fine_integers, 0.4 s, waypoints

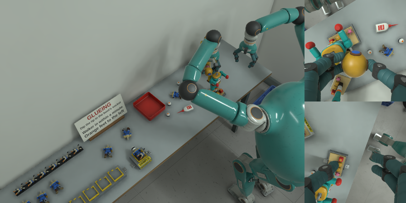R 397 -13 240, 0 -2 -100, -88 -47 1, 58, tips 0 -38 146, 12 37 146, -12 37 147. L 457 187 237, -1 0 -100, 38 92 -1, 36, tips 0 27 145, 12 -25 146, -12 -26 147. Base. Camera -356 1027 1475, 52 -31 -80, -54 -84 -3
39694,-1258,24002,26794,-16124,138,5791,0,-3820,14571,1152,3685,14642,-1151,3677,14661,45692,18666,23737,-6089,-30730,59,3560,0,2728,14519,1151,-2488,14650,-1151,-2596,14665,0,0,0

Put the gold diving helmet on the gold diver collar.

39684,-1247,23989,26798,-16127,133,5836,0,-3825,14566,1151,3646,14638,-1151,3647,14690,45972,15135,24595,-2784,-31280,97,2107,0,2024,14417,1152,-1985,14551,-1152,-1995,14565,9,14,0
